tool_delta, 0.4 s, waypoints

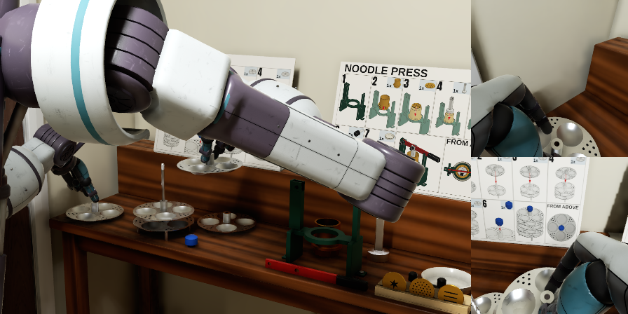R -55 390 1600, -37 87 31, 65 0 76, 5, tips 21 40 153, 24 76 155, 8 56 79. L -400 553 1806, 42 85 30, 58 0 -82, 18, tips 21 -31 153, 23 -85 155, 9 -54 93. Base. Camera 625, 0 24 97, 100 -1 0

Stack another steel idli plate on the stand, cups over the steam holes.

R629492588495501510495t503510497i501490497m500500500 L500500500500500500501t500500500i500500501m499500500 B500500500
